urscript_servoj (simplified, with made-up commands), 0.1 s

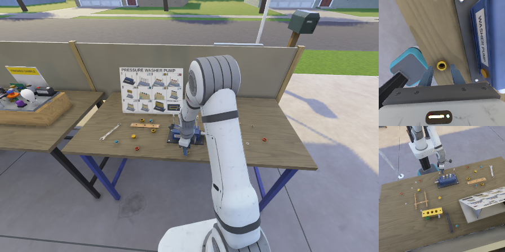R joints -6 33 115 0 32 -54, 533 50 34, 0 0 -100, 87 -50 0, 43. Torso joints 465. Base. Camera 6 135 703, 73 -13 -67, -18 -98 0
servoj([-0.1060, 0.5722, 2.0118, -0.0036, 0.5586, -0.9393])
rq_move(155)
set_torso([0.465])
set_base([0.000, 0.000, 0.0000])

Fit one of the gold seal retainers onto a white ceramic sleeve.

servoj([-0.1060, 0.5919, 2.0130, -0.0038, 0.5378, -0.9386])
